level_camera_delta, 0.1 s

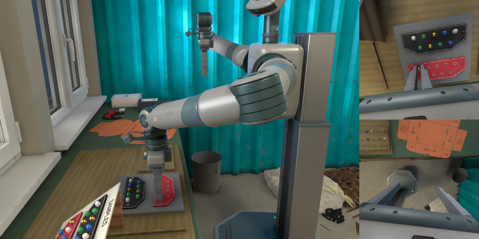R 126 202 1496, 0 100 0, 10 0 99, 128. L -79 496 793, 0 100 0, -7 0 100, 11. Base. Camera 537, -1 29 96, 100 3 0

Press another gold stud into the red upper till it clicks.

R500499499500500500500 L500499500500500500515 B500500500
